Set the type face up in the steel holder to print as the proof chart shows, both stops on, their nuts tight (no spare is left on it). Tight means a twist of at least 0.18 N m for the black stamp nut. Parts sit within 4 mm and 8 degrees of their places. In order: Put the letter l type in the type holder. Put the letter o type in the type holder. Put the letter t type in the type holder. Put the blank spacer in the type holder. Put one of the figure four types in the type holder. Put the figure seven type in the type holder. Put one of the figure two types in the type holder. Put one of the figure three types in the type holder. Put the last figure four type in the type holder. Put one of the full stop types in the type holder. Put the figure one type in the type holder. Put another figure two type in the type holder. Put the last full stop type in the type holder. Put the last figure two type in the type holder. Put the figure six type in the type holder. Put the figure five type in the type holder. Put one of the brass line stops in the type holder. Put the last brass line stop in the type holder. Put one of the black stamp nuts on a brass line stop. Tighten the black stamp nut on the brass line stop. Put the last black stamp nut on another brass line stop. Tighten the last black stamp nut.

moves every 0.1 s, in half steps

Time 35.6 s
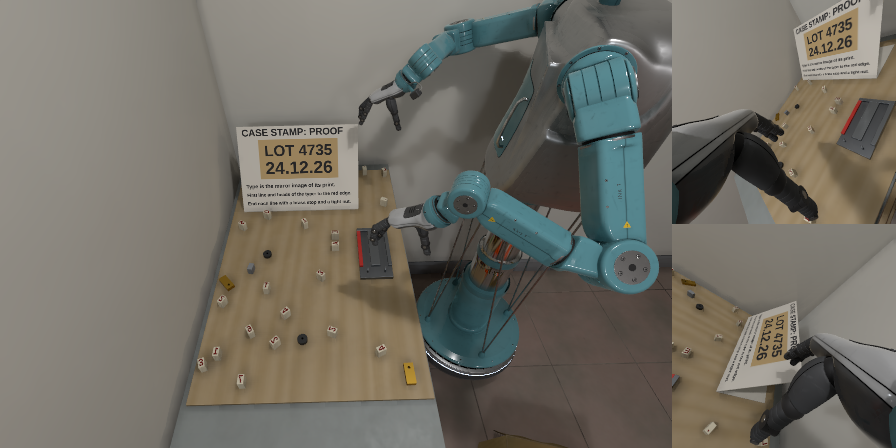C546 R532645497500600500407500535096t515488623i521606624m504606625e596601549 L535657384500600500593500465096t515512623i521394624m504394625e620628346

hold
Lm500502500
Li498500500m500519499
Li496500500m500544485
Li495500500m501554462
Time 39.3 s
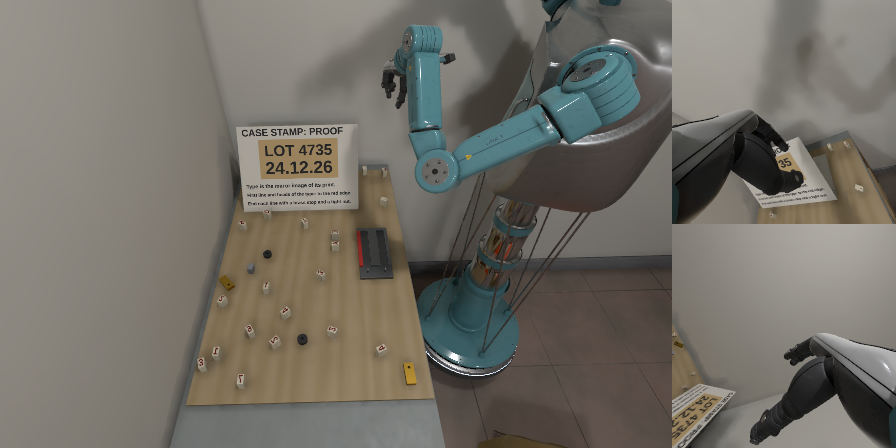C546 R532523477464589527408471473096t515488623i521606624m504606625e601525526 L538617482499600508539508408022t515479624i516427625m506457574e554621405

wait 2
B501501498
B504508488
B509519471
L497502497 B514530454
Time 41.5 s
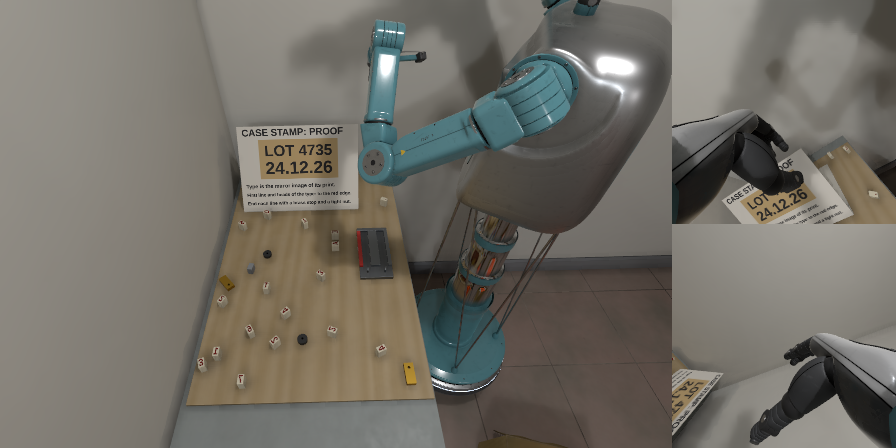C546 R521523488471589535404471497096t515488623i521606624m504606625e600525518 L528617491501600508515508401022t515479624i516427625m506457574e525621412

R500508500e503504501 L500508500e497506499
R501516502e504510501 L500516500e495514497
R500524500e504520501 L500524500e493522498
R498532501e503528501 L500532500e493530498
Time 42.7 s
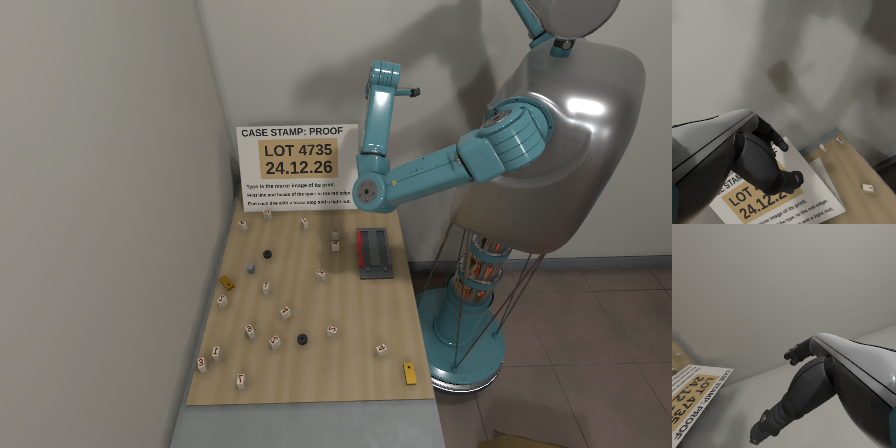C546 R520546488471589535404471497096t515488623i521606624m504606625e601544520 L527640491501600508515508401022t515479624i516427625m506457574e522642411

R500544500e497542505 L500546500e494544502
R500544500e497540503 L500546500e494544502
R498542501e497540503 L501542502e493542504
R500544500e497540503 L500542500e493542504
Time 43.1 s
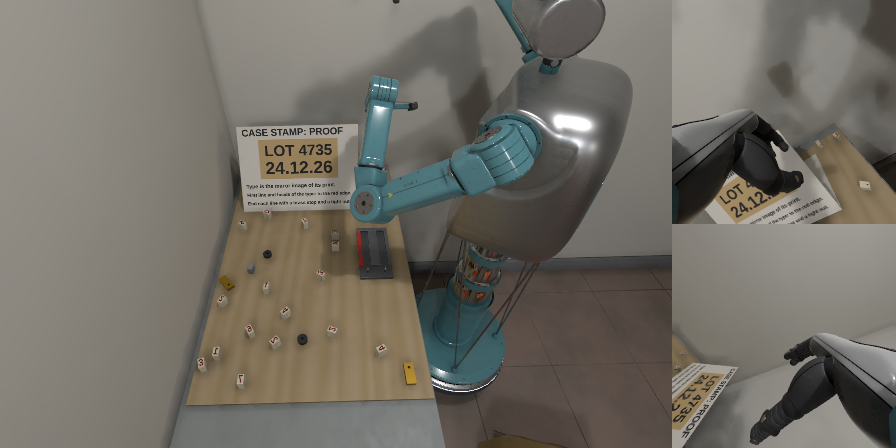C546 R520555488471589535404471497096t515488623i521606624m504606625e600552521 L527649491501600508515508401022t515479624i516427625m506457574e520651411

R500546500e496542506 L500546500e494546502
R499544503e496540506 L500544500499500498500e492544502
R499540503e495540504 L500540500e491542505
R500544500499500498500e495540504 L500542500e492544502
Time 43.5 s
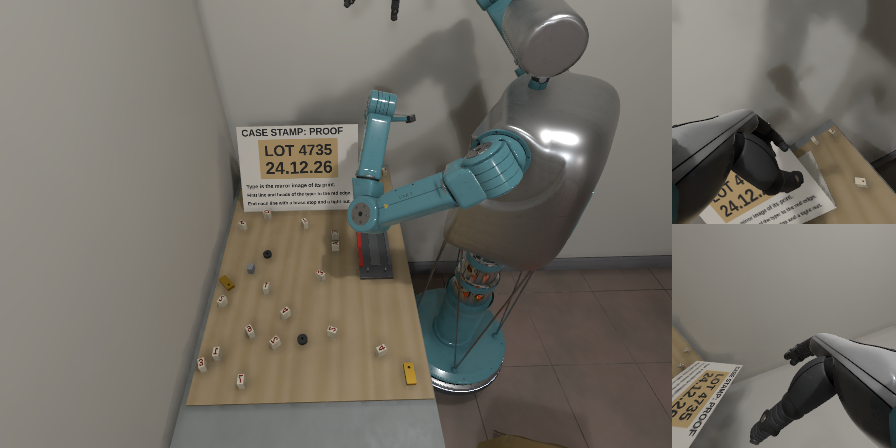C546 R520565488471589535404471497096t515488623i521606624m504606625e599561522 L528659491502600508515507401022t515479624i516427625m506457574e519661411

R500544500e495540504 L500544500e492544502
R500544500e496540506 L500544500e492546502
R500542500e496540506 L500542500e491544505
R500542500e494540506 L498542501e491544505
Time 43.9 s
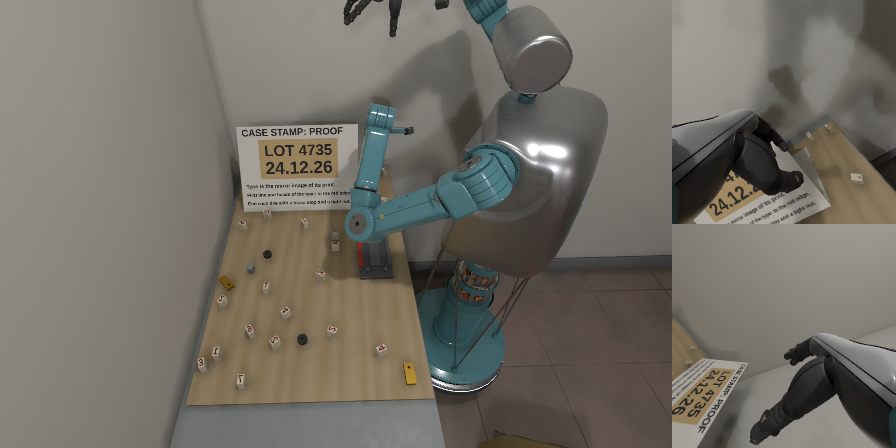C546 R520574488472589535404471497096t515488623i521606624m504606625e598570523 L528668491502600508515507401022t515479624i516427625m506457574e517670412

R500542500e494540506 L500544500e490544503
R500542500e494540506 L500544500e490544503
R500542500e494540506 L500542500e491544505
R500540500e494538506 L500540500e490544507
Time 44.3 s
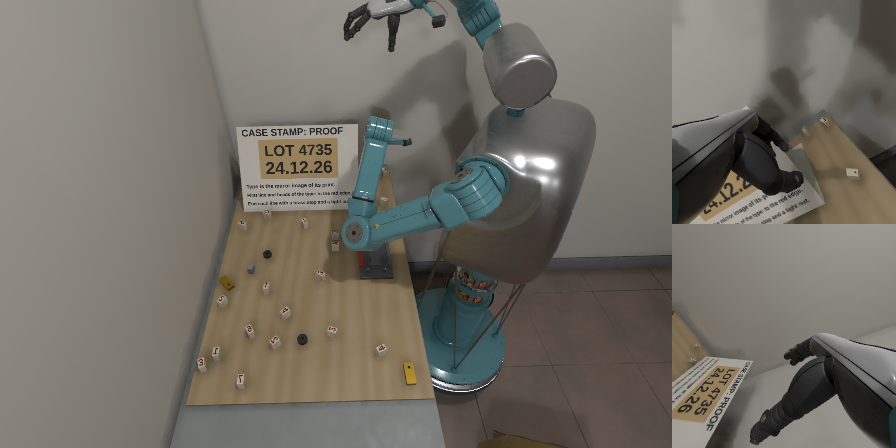C546 R520583488472589535404471497096t515488623i521606624m504606625e597578525 L527677491502600508515507401022t515479624i516427625m506457574e515680413

R500540500e494540506 L500540500e490544507
R500542500e494540506 L500542500e489544506
R500542500e494540506 L500542500e489544506
R500542500e494538506 L500542500e487544506
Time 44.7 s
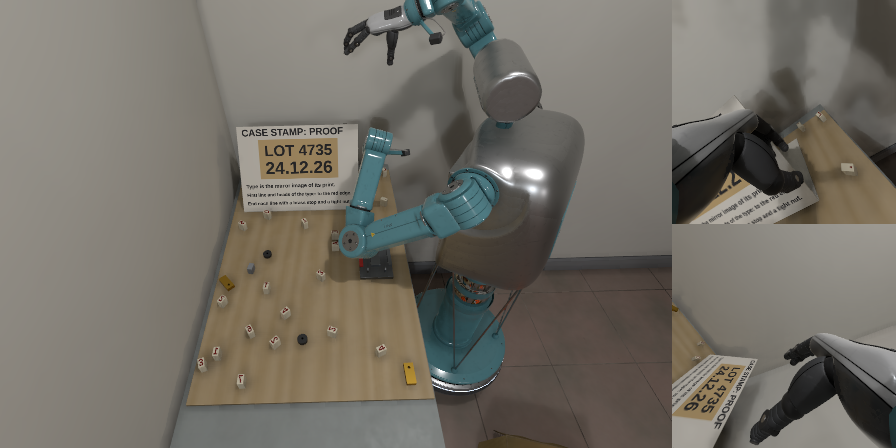C546 R520591488472589535404471497096t515488623i521606624m504606625e596586526 L527686491502600508515507401022t515479624i516427625m506457574e513689414

R501540497e494538506 L500540500e486542509
R501534497e493536504 L500534500e485540511
R501526497e494532502 L502526499e485534513
R502518499e498522501 L502518499501500502500e488522508
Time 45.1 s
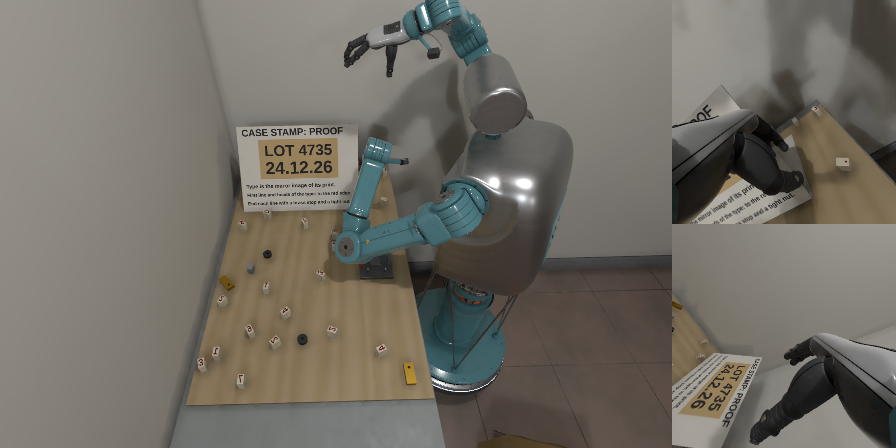C546 R520599488472589535404471497096t515488623i521606624m504606625e594594527 L527693491502600508515507401022t515479624i516427625m506457574e510697416

R504510499501500502500e501510502 L502510499e492510502
Le497500499
hold
hold
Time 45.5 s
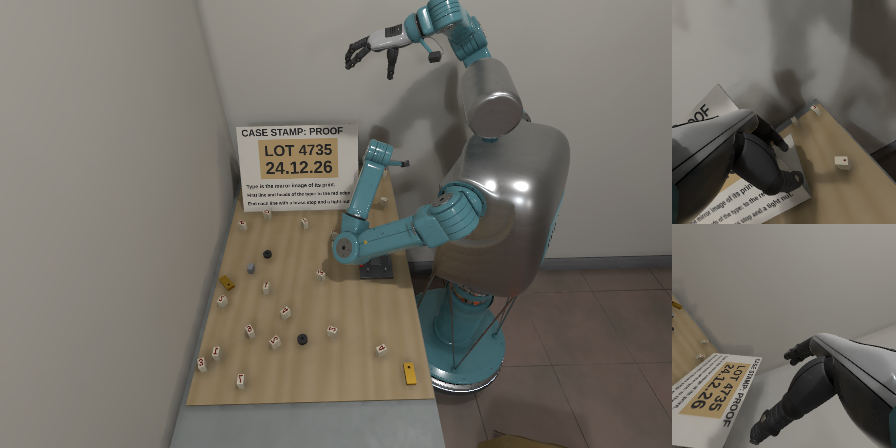C546 R521600488471589535405470497096t515488623i521606624m504606625e594595527 L528694491501600508515508401022t515479624i516427625m506457574e509698417

L498502501
hold
L500500500
L504502507
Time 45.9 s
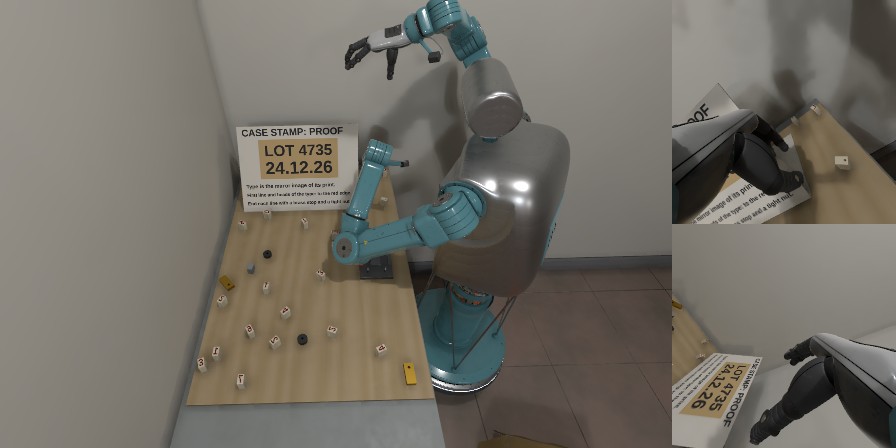C546 R521600488471589535405470497096t515488623i521606624m504606625e594595527 L528694491501600508515508401022t515479624i516427625m506457574e509698416

L507504517499500503500e493488511
L513508534497498505500e488476523
L518512549496498508500e496478539
L526516567495498510500e510484562
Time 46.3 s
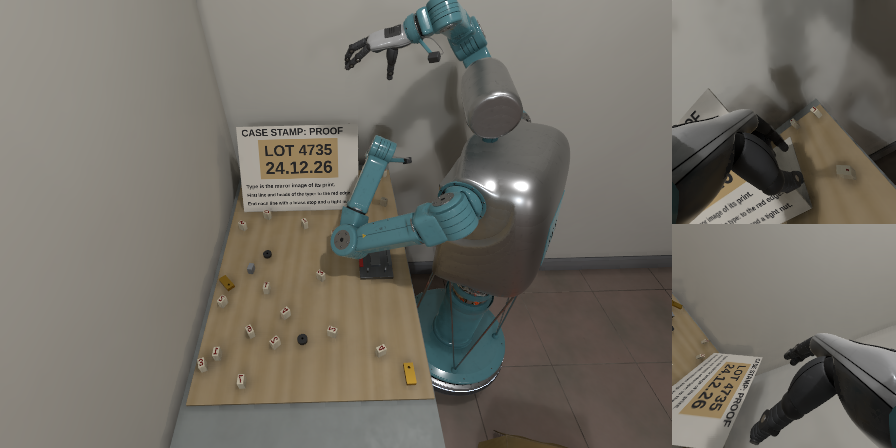C546 R521600488471589535405470497096t515488623i521606624m504606625e594595527 L530695497498600506516506401022t515479624i516427625m506457574e508695422

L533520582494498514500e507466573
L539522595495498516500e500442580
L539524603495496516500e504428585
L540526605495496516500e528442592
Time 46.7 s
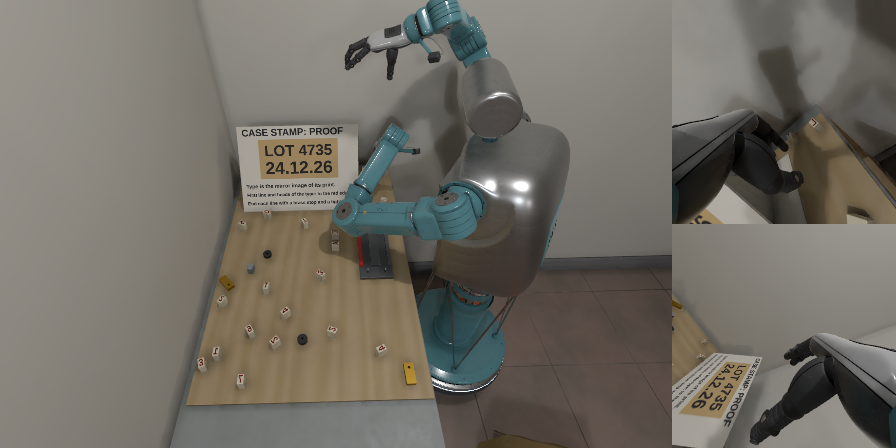C546 R521600488471589535405470497096t515488623i521606624m504606625e594595527 L537700516487599501517503402022t515479624i516427625m506457574e509684439

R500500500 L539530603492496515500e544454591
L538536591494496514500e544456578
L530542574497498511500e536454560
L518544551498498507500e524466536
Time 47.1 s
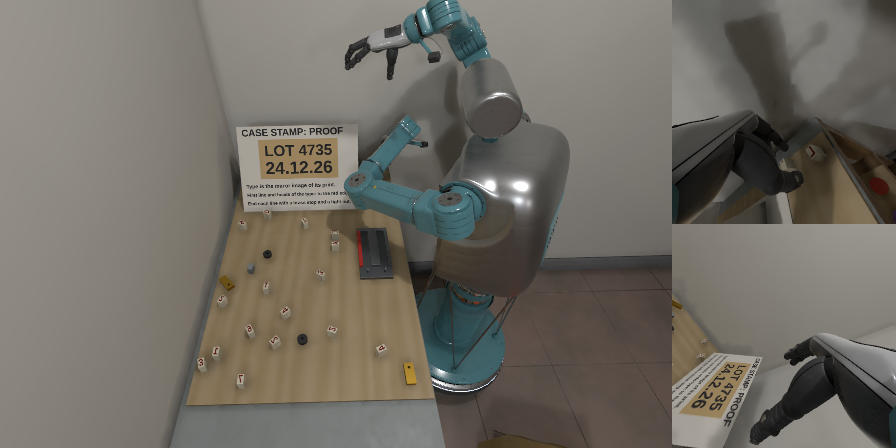C546 R521600488471589535405470497096t515488623i521606624m504606625e594595527 L544707535477597495520500402022t515479624i516427625m506457574e518674455

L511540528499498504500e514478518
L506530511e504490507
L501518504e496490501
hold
